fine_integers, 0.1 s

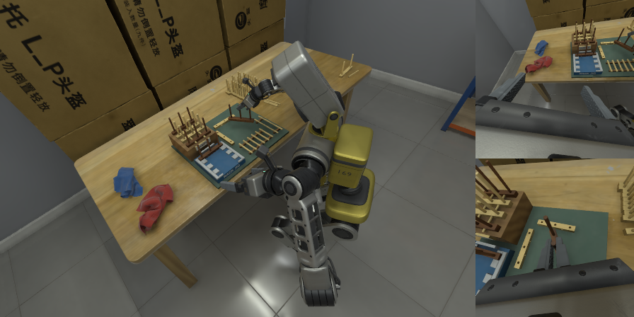R 501 -214 144, 74 2 -67, 3 -100 0, 7. L 205 335 347, 85 -16 -50, -37 -86 -36, 110. Base. Camera -46 695 912, 38 -56 -74, -89 -43 -13
50126,-21405,14393,-28566,-384,-12689,750,20480,33531,34692,-24940,7902,-15065,11000,0,0,0

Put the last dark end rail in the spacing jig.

48200,-17885,14695,-27823,-2680,-12408,0,20474,33518,34673,-24937,7901,-15069,11000,-19,8,1
